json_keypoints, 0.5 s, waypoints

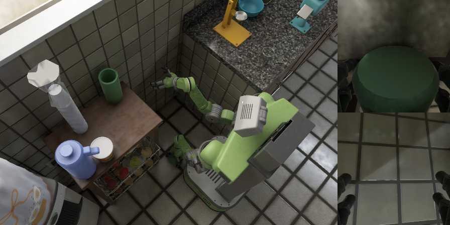R 660 29 749, 85 16 -50, -19 98 0, 125, tips 18 -71 146, 18 70 146, -18 70 146, -18 -70 146. L 334 157 36, -15 32 -94, -99 -5 14, 108, tips 18 62 147, 18 -62 147, -18 -62 147, -18 62 147. Camera -22 650 2163, 29 -32 -90, -69 -72 3
{"right": {"points": [557.5, 10.0, 808.8, 673.2, -41.8, 748.8, 645.9, 100.6, 748.5], "thumb": [18.4, -70.6, 146.4], "index": [18.4, 70.3, 146.5], "middle": [-18.4, 70.3, 146.5], "ring": [-18.4, -70.3, 146.5]}, "left": {"points": [351.0, 118.8, 148.5, 270.3, 153.9, 44.8, 396.9, 159.8, 27.3], "thumb": [18.4, 62.0, 146.8], "index": [18.4, -61.9, 146.7], "middle": [-18.4, -62.3, 146.7], "ring": [-18.4, 62.2, 146.7]}}

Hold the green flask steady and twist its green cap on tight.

{"right": {"points": [557.6, 9.9, 808.7, 673.2, -41.6, 748.8, 646.0, 100.3, 748.4], "thumb": [18.4, -70.0, 146.2], "index": [18.4, 70.6, 146.2], "middle": [-18.4, 70.6, 146.2], "ring": [-18.4, -70.6, 146.2]}, "left": {"points": [350.9, 118.8, 148.6, 276.9, 154.2, 44.0, 390.2, 159.5, 28.3], "thumb": [18.4, 57.0, 146.8], "index": [18.4, -53.2, 146.7], "middle": [-18.4, -53.4, 146.6], "ring": [-18.4, 53.5, 146.7]}}
